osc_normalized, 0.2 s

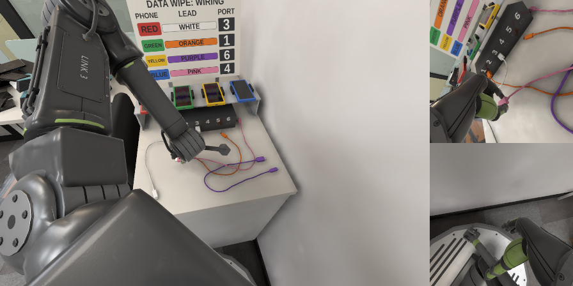R 43 -219 411, 13 57 -81, 9 -82 -57, 96, tips 15 -12 123, 21 106 124, 4 106 125, -13 107 122, -28 104 102. L 299 347 927, -20 20 -96, -74 -67 2, 3, tips 15 -35 124, 16 -62 125, 6 -44 63, -10 -42 56, -22 -42 51. Base. Head 37 50. Camera 82 47 1432, 52 38 -77, 60 -80 0

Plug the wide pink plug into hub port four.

[0.000, 0.000, 0.000, 0.000, 0.000, 0.000, -1.00, 0.000, 0.000, 0.000, 0.000, 0.000, 0.000, 0.000, 0.000, 0.000, 0.000, 0.000, 0.000, 0.000, 0.000, 0.000, 0.036, -0.015, 0.119, 0.007, 0.004, 0.282, 1.00, -0.003, 0.019, 0.010, -0.004, -0.016, 0.009, 0.000, 0.000, 0.000, -0.006, -0.009, -0.005, 0.000, 0.000, 0.000, 0.000, 0.000, 0.000, 0.000, 0.000]
